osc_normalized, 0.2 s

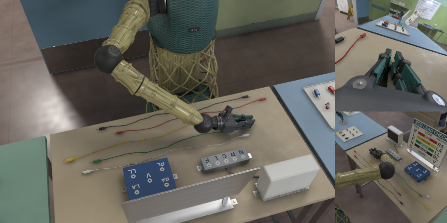R 742 116 29, -4 96 -29, 100 4 0, 11. Camera 1608 -418 1275, -63 12 -77, 21 98 -3

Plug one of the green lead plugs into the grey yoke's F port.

[0.017, -0.030, 0.136, -0.011, -0.002, 0.014, 1.00]
